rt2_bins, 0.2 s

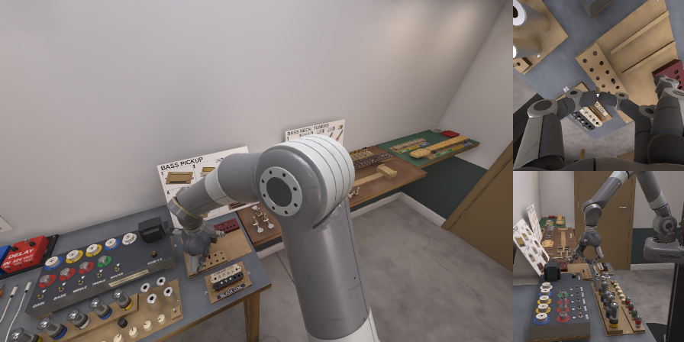R 442 321 68, 4 -1 -100, 96 -26 4, 1, tips 0 -14 158, 30 102 173, 0 10 160, -30 108 170. Base. Camera 28 153 745, 81 -4 -58, -5 -100 0

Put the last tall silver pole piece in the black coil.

0 112 96 131 128 129 139 254 128 128 128 128 126 129 128 128 128 128 128 128 128 128 128
